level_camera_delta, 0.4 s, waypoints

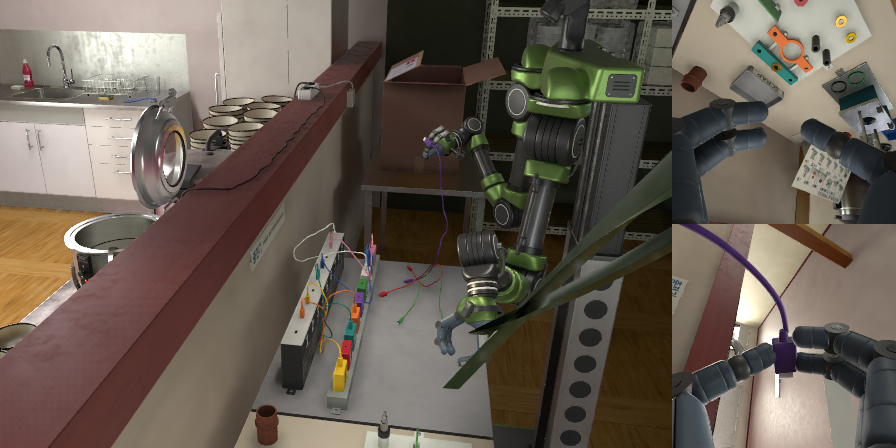R 311 551 1994, -60 -24 -76, 51 -85 -14, 11, tips 0 -14 128, 12 15 130, -12 14 130. L 247 754 1068, -40 91 -14, 52 9 -85, 25, tips 0 21 129, 12 -20 131, -12 -20 130. Base. Camera 1097, 0 39 92, 100 -1 0

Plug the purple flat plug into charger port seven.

R454423433467473485489t500514492i500489494m500488494 L500501499500500500501t500500500i500500500m500500500 B500500500
